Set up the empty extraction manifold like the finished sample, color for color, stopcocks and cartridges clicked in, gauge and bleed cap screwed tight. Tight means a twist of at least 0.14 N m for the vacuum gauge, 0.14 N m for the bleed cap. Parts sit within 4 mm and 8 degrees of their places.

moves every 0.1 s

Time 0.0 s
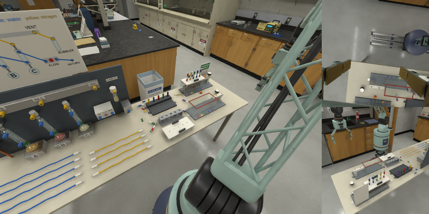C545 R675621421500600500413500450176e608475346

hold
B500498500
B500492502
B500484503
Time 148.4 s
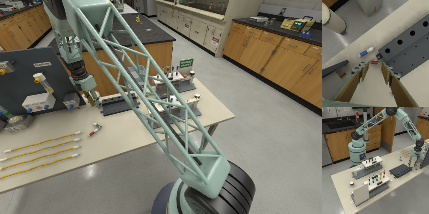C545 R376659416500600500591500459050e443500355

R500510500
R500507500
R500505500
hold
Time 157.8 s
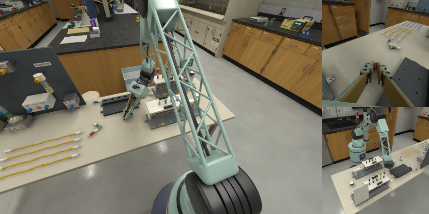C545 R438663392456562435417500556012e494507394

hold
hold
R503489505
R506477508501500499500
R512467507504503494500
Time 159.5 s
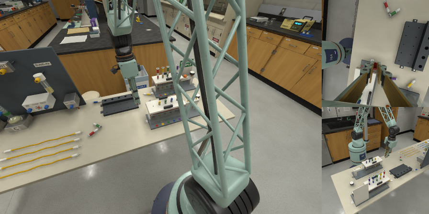C545 R463623391515598488464516592012e497456333

R521483495512510476500
R522484495513510475500
R526485495514511473500
R531488494514512473500
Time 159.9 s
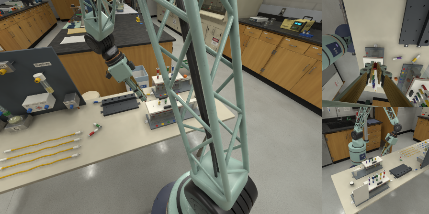C545 R472616389542591501481508598012e490456326

R529499495511509478500
R521513497506505485500
R511520498502502492500
R504518499
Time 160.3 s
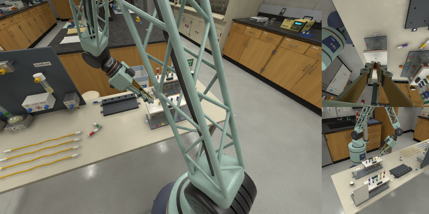C545 R481620387561579505492500600012e481461329

R501511499
R500505500
hold
hold
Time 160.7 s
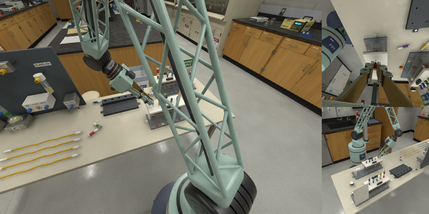C545 R481623387561579505491500600012e479462331

hold
hold
R500501500501501499500
R500502500
R500504500501500499500
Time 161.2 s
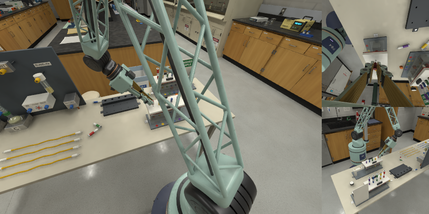C545 R481623387562579505492500600012e478463331

R500504500
R500505500501500500500
R500505500
R500506500
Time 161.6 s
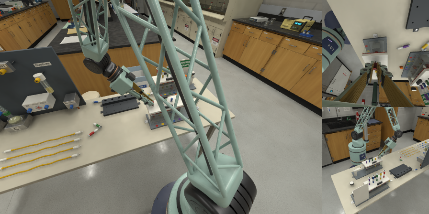C545 R482625387562578506492498600012e477464332

R500506500
R499506500
R499505500
R500505500
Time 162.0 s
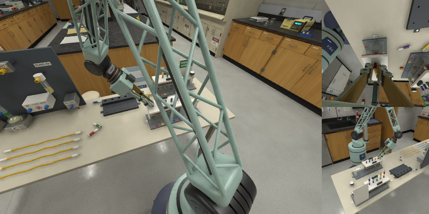C545 R481627387563578506492498600012e475465334

R500506500
R500507500
hold
R500505500
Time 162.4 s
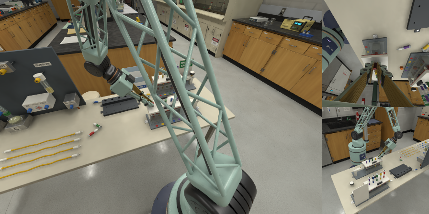C545 R481628387563577506492498600012e474466334

R500503500
R500501500
R500500500
hold
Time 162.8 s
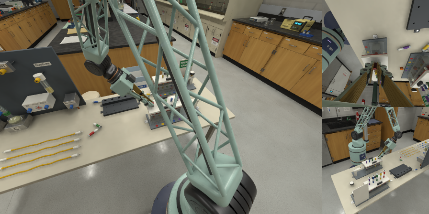C545 R482627387562578506492499600012e476465333

hold
R499500500500500500510
R499500500500500500508
hold
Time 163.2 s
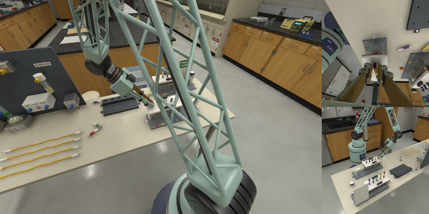C545 R481627387562578506492499600022e476465333

hold
hold
hold
R495488500
R489477501499499500509
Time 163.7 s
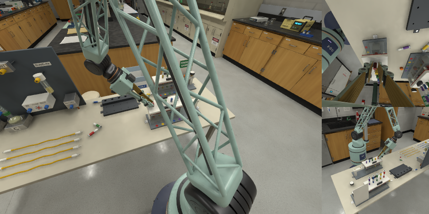C545 R481627387562578506492499600020e476464332

R487475511494493503500
R489481523487486505500
R494491527483481507500
R497501526481478508500
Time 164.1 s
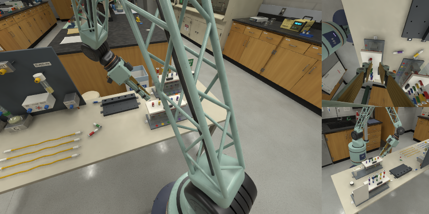C545 R476617395555583503473514595029e482461332

R499506524481478509500
R499508523481478509500
R500509522481478509500
R500510522482478510500
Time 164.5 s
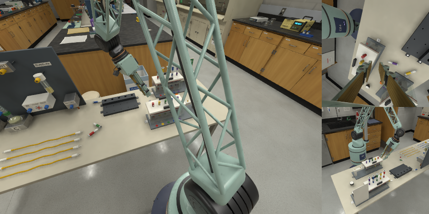C545 R475621405545589493441535573029e487464341

R501511522482478510500
R501512522481478509500
R500514522481477509500
R500515521481477510500
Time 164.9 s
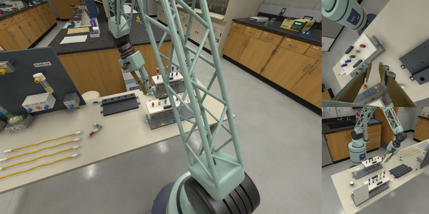C545 R475626414536591480417541537029e489471354

R501515521480477510500
R501516521480477509500
R500518519480477509500
R500519518480477509500
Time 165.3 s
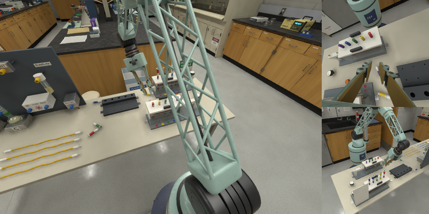C545 R475631422533588466406535499029e488485371

R501520518480477509500
R501521517481477509500
R501524515481478508500
R502528513482479507500
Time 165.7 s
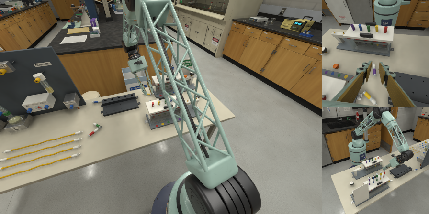C545 R476641431536579451412511454029e484503387

R503531508487485505500
R504529501493492502500
R504523497
R503516496501499500500
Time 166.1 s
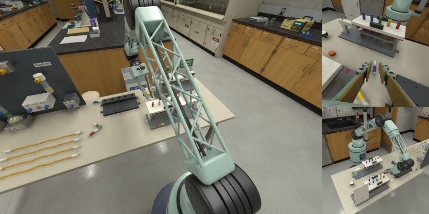C545 R477653432540573445419500441029e481517395

R502507497
hold
hold
hold
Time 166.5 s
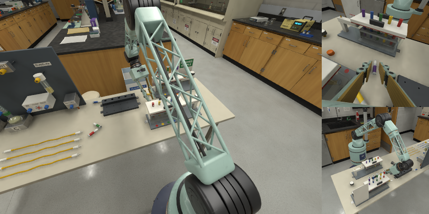C545 R478655432540574446420500441029e481516395

hold
R500502499
R501505499
R502508498
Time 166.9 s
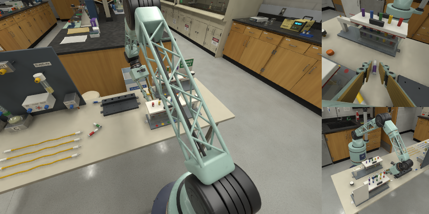C545 R478656432540574446420500440029e481517395

R503510497500499500500
R503511496
R503511496
R502508497
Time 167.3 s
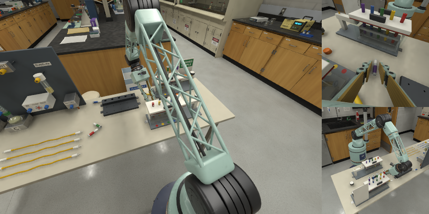C545 R479660430541574446420500440029e481518396

R501505498
R500503499
hold
R500500500
R500500500500500500471
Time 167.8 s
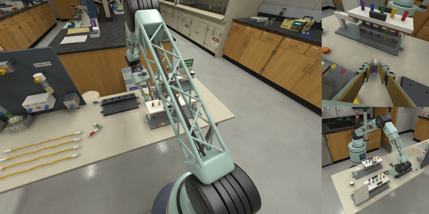C545 R479662429541574447420500440029e480519396

hold
hold
hold
hold
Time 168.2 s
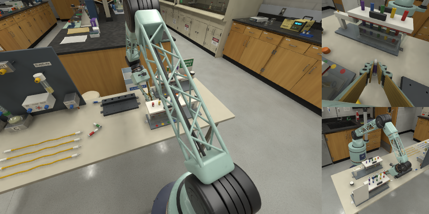C545 R479662429541574447420500440013e480519396

hold
hold
hold
R498488504
R496474506500499501500
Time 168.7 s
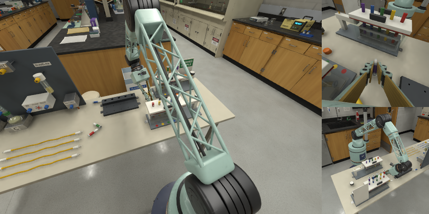C545 R479659430541574447420500440013e481518396

R500462503503497506500
R507457498505494510500
R512459495506493514500
R513468494506492515500
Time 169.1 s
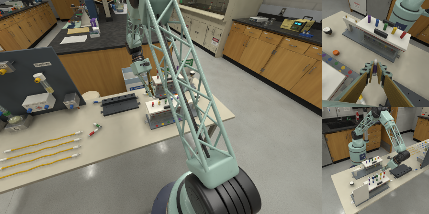C545 R482642430532584456427493432013e488498385

R515472493506492516500
R516473492507492517500
R518473490508491518500
R519474489508490519500
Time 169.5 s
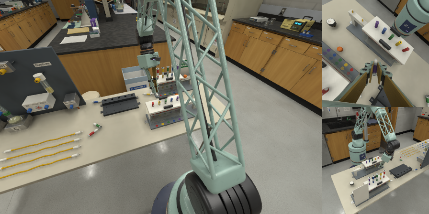C545 R489631426514594470441484421013e503477369

R521473489509490519500
R523472488509490520500
R524473487508490520500
R524475487507489520500
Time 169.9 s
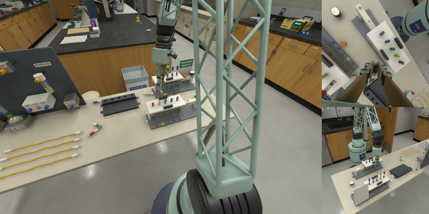C545 R499619420489598484460481410013e522460349

R524477487507489519500
R524479487508490519500
R524482486507490519500
R525483486507490518500
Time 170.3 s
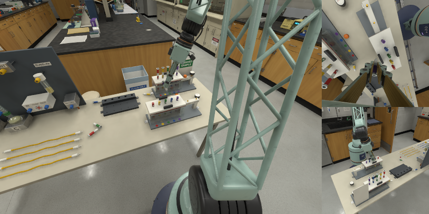C545 R510610414463593493480484403013e538452335

R526484486506490518500
R527485485507489519500
R528488485507489519500
R530492483506489517500
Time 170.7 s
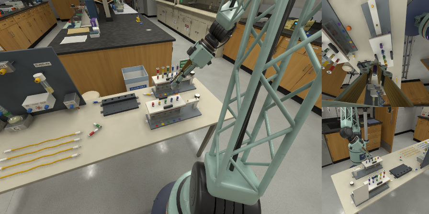C545 R522604408440580497498494400013e552450331

R531498483505490516500
R524510486503492512500
R516523491501495507500
R506525496
